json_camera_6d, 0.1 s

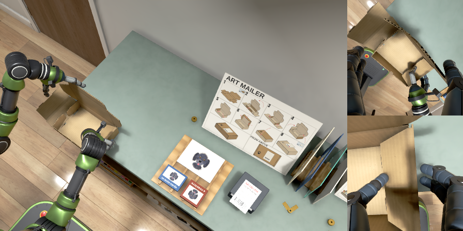R -304 103 1466, 22 9 97, 81 54 -23, 52, tips 0 -37 146, 12 33 146, -12 32 146. L -439 -108 1343, 10 33 94, 98 -18 -4, 126, tips 0 75 145, 12 -74 146, -12 -74 147. Base. Camera 2207, 0 -44 -90
{"right": {"position": [-0.304, 0.103, 1.466], "rotation": [0.544, -0.838, -0.039, 0.811, 0.537, -0.232], "gripper": 0.052, "thumb": [0.000, -0.037, 0.146], "index": [0.012, 0.033, 0.146], "middle": [-0.012, 0.032, 0.146]}, "left": {"position": [-0.439, -0.108, 1.343], "rotation": [-0.159, -0.926, 0.341, 0.982, -0.183, -0.038], "gripper": 0.126, "thumb": [0.000, 0.075, 0.145], "index": [0.012, -0.074, 0.146], "middle": [-0.012, -0.074, 0.147]}, "base": [0.000, 0.000, 0.000]}

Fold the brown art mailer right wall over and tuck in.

{"right": {"position": [-0.303, 0.106, 1.472], "rotation": [0.541, -0.841, -0.021, 0.811, 0.528, -0.252], "gripper": 0.049, "thumb": [0.000, -0.037, 0.145], "index": [0.012, 0.029, 0.146], "middle": [-0.012, 0.027, 0.146]}, "left": {"position": [-0.439, -0.108, 1.344], "rotation": [-0.159, -0.926, 0.341, 0.982, -0.182, -0.038], "gripper": 0.126, "thumb": [0.000, 0.076, 0.145], "index": [0.012, -0.074, 0.146], "middle": [-0.012, -0.074, 0.147]}, "base": [0.000, 0.000, 0.000]}
